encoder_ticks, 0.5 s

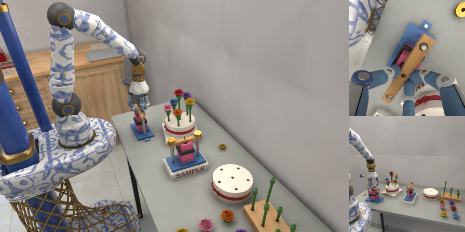R joints 1 6 4 128 -2 51 7, 363 9 127, -10 -2 -99, 99 -6 -10, 13, tips 0 -20 147, 8 9 143, -8 9 143. Torso joints 536. Base. Camera 77 -1016 735, 35 77 -53, 90 -44 -5
2060,2118,2090,3508,2030,2633,2127,13,0,-20,147,8,9,143,-8,9,143,536,0,0,2048

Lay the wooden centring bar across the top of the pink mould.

2060,2130,2090,3516,2029,2612,2128,0,0,-8,141,3,0,139,-3,1,139,536,0,0,2048
